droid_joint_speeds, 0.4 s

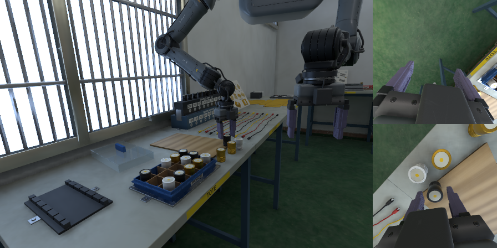R joints -1 52 -69 111 -30 -57 63, 132 -212 58, 0 1 -100, 64 -77 -1, 53. L joints 12 -6 -25 81 -5 -95 30, 463 33 171, 0 0 -100, 0 -100 0, 94. Torso joints 677. Base. Camera 1025 -135 332, -93 -27 -24, -27 96 -6

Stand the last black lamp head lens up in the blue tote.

[0.01, -0.02, 0.01, -0.03, -0.04, 0.01, 0.01, 1.00, 0.00, 0.00, 0.00, 0.00, 0.00, 0.00, 0.00, 0.00, 0.000, 0.000, 0.000, 0.000]
